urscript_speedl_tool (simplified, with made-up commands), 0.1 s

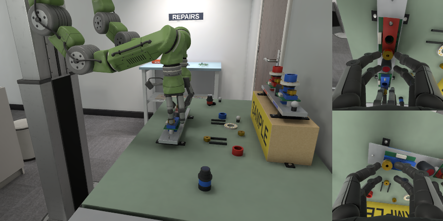R 30 277 727, 8 100 0, -3 0 100, 29, tips 18 -22 147, 18 23 147, -18 22 147, -18 -22 146. L 47 277 875, -2 99 -12, 99 0 -16, 28, tips 19 22 147, 18 -22 146, -18 -22 146, -18 22 146. Base. Camera 366, -1 33 95, 100 2 0

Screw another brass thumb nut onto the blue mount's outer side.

right: speedl(in_tool([0.000, 0.032, -0.004, -0.18, -0.06, -2.10]), a=5)
right: rq_move(196)
right: set_thumb([0.000, 0.000, 0.000])
right: set_index([0.000, 0.000, 0.000])
right: set_middle([0.000, 0.000, 0.000])
right: set_ring([0.000, 0.000, 0.000])
left: speedl(in_tool([0.007, 0.033, 0.007, -0.26, 0.00, -2.18]), a=5)
left: rq_move(197)
left: set_thumb([0.000, 0.000, 0.000])
left: set_index([0.000, 0.000, 0.000])
left: set_middle([0.000, 0.000, 0.000])
left: set_ring([0.000, 0.000, 0.000])
set_base([0.000, 0.000, 0.00])
